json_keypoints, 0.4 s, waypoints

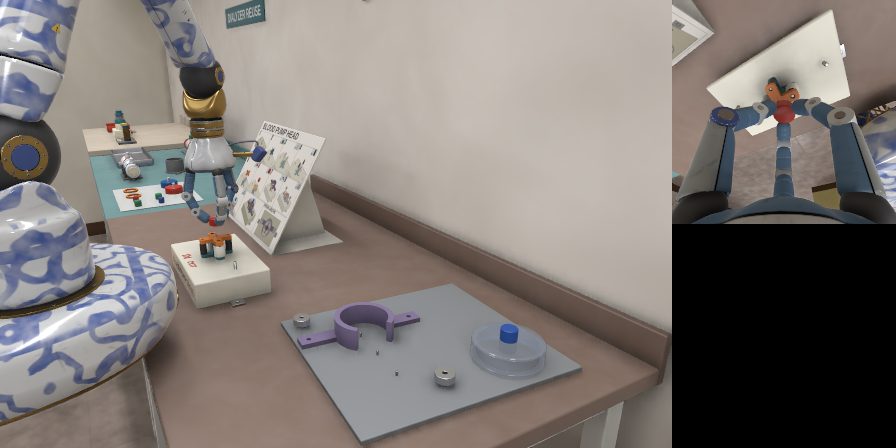R 345 230 133, 0 0 -100, -85 -53 0, 22, tips 0 -18 146, 17 9 146, -17 9 146. Base. Camera 135 -679 411, 43 85 -31, 89 -46 -2
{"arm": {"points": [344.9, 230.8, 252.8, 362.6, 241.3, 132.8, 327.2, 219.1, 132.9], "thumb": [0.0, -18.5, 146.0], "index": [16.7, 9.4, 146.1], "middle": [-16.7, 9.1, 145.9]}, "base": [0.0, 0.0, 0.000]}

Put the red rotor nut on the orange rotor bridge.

{"arm": {"points": [341.3, 238.9, 238.3, 351.8, 246.6, 118.2, 329.8, 230.8, 118.3], "thumb": [0.0, -12.0, 143.1], "index": [8.5, 3.8, 142.1], "middle": [-8.5, 3.6, 141.9]}}
